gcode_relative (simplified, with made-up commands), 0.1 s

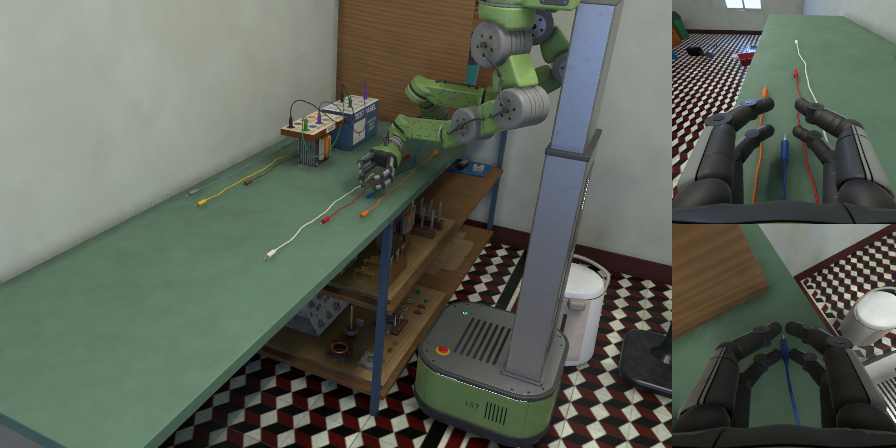R 364 -318 76, -14 -74 -66, -90 36 -22, 3, tips 18 -9 147, 18 10 147, -18 13 148, -18 -10 147. L 390 260 61, 3 93 -37, 100 -3 0, 22, tips 18 19 147, 18 -19 146, -18 -19 147, -18 19 147. Base. Camera -277 1800 742, 40 -80 -44, -89 -46 3

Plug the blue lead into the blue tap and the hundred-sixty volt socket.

T1 G91 G1 X-0.3 Y2.0 Z2.7 A1.7 B-1.4 C-1.4 S3.0
T1 M100 (middle) 0.0 -1.1 -1.1
T2 G91 G1 X-1.7 Y-8.7 Z-1.3 A1.5 B-0.2 C-0.2 S22.1
